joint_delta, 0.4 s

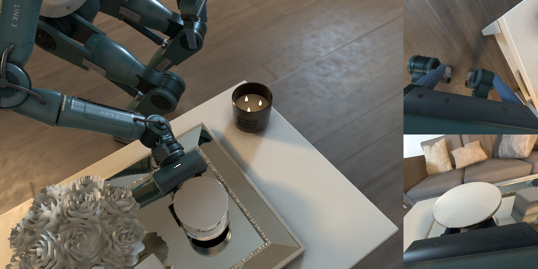R joints -2 64 -39 91 -35 -60 -58, 437 -567 528, 71 -65 -27, -68 -74 0, 37. L joints 58 7 -89 108 59 -97 99, 284 -53 567, 0 0 -100, 0 -100 0, 110. Torso joints 138. Camera 559 -784 1161, -23 52 -82, 96 26 -10

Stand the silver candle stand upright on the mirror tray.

R509462490450463516519490
